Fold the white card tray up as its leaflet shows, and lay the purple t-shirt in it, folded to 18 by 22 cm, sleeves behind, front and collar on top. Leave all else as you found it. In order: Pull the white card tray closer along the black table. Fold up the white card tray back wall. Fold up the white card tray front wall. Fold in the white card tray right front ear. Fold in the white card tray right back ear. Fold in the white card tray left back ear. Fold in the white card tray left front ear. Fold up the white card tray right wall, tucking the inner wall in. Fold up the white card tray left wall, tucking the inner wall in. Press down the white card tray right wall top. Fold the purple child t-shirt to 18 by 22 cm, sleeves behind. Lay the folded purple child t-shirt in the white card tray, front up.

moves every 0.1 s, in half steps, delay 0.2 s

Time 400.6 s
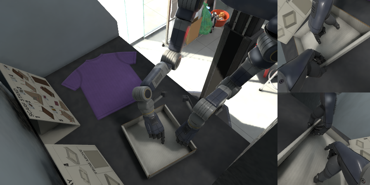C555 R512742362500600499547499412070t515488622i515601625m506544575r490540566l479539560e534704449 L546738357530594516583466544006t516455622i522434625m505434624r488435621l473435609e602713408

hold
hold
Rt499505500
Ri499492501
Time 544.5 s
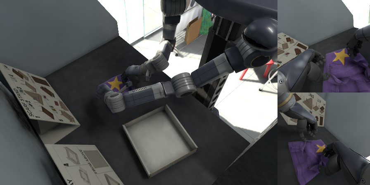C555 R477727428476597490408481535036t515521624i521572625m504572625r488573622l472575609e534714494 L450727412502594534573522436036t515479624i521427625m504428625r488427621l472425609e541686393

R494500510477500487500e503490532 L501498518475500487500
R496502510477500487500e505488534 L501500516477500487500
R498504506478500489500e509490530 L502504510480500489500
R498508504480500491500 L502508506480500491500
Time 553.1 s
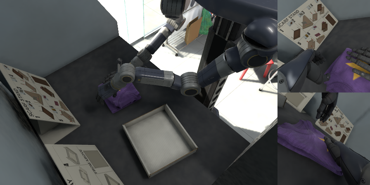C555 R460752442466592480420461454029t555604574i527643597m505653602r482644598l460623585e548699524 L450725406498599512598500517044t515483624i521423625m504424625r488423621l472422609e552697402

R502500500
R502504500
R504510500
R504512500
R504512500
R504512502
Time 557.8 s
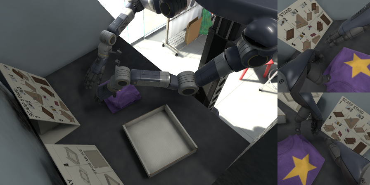C555 R439729437510599487434497425030t556604575i527645596m505653602r483645598l460623585e490670531 L449726407506598517599493508052t515487624i521420625m504420625r488419621l472418609e548694401

hold
R502500500500500500500
Rt501500500i500498502
R504498500t514488507i498492509m500497504r500499501
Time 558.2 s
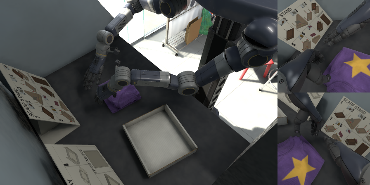C555 R439729437512598487435497424030t556604575i527645595m505653602r483645598l460623585e489670530 L449726407505598517599493508052t515487624i521420625m504420625r488419621l472418609e548694401

Rt522462524i496480519m500484514r501493507l501498503
Rt508433541i495472522m499475518r502484514l504496505
Rt470414542i496474517m499464517r503475518l508490511
Rt441421524i498480510m500473510r504472515l510482515
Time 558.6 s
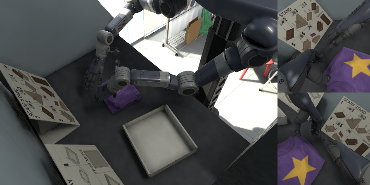C555 R439729437512598487435498424036t570590583i525636605m505647608r483642600l460622586e489670530 L449726407506598517599493508052t515487624i521420625m504420625r488419621l472418609e548694401

Rt450452507m500483504r502481508l507487511
Rt473477497m500492501r501489504
Rt491492498
Rl501500500
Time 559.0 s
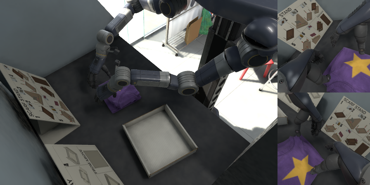C555 R439729437512598487435498424096t525496625i521607624m504611625r487611620l471606601e489670530 L449726407505598517599493508052t515487624i521420625m504420625r488419621l472418609e548694401

hold
Rt499500500
Rt499505501i500490501m500495500r500495500l500495503 L502500500
R500498496502498500500t500512501i500483501m500488500r500488500l500489505e494504492 L502502500
R498498494504496498500t500513501i500485501m500488500r500489500l500489504e489510486 L502504500
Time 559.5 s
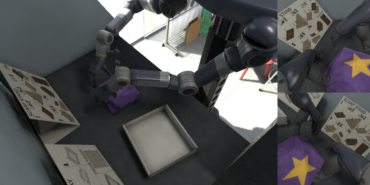C555 R439729437512598487435498424096t515488623i521605624m504606625r487607622l473601604e489670530 L449726407505598517599493508052t515487624i521420625m504420625r488419621l472418609e548694401

R498498494504496496500t500513500i500487500m500488500r500489500l500488502e489512484 L502506502502502498500
R498498492504496498500t500512500i500494500m500488500r500489500l500496500e489512484 L502504502
R498498492504494498500t500511500i500495500m500488500r500489500l500498499e489510484 L502502500
R498498494504494498500t500505500i500496500m500495500r500496500l500499500e489510482 L502504502
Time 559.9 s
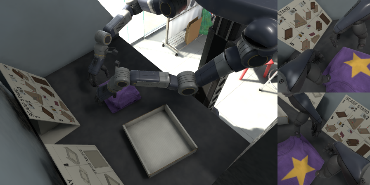C555 R438729436514598490437501422068t515504624i521585625m504591625r487591622l473584610e488672528 L449727407507598518599492507052t515487624i521420625m504420625r488419621l472418609e548694401

R498498494504496498500t500499500i500499500r500495500e489510482 L502506502
R498500494504496498500t500509500i500495500m500498500e489510482 L502506502500500498500
R498498494504496498500t500502500i500499500e489510482 L502504502
R498498494504496496500t500510499i500494500m500497500e489510480 L500502500
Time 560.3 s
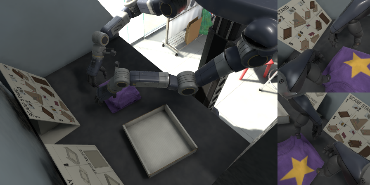C555 R437729435517598494441505420057t515511624i521581625m504583625r487583622l473583610e486674525 L449729408507598518599492507052t515487624i521420625m504420625r488419621l472418609e548694401

R498500494504496498500t500498500i500501500m500499500 L502504500
R498502494504496498500e491510482 L502504500500500500500
R498502494504496498500e495516480 L502506502500500498500
R500508494e497518482 L500504502
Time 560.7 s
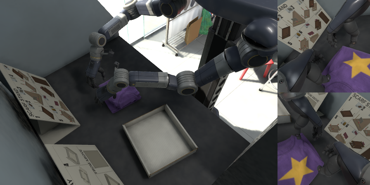C555 R436729433519598497443509418048t515517624i521578625m504580625r487581622l473583610e484675522 L449730408508598518599491507052t515487624i521420625m504420625r488419621l472418609e547693401

R500510494e501518486 L502504502
R502512494e503518486 L504504502
Re502510490
L502500500
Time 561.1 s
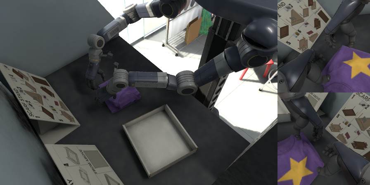C555 R435731432520598499445510417051t515514624i521580625m504580625r487581622l473583610e484679519 L448731408509598518599490507052t515487624i521420625m504420625r488419621l472418609e547693401

R502498500
L502498498500500500500
R502500500 L504500498
R502510500e504514494 L504510500
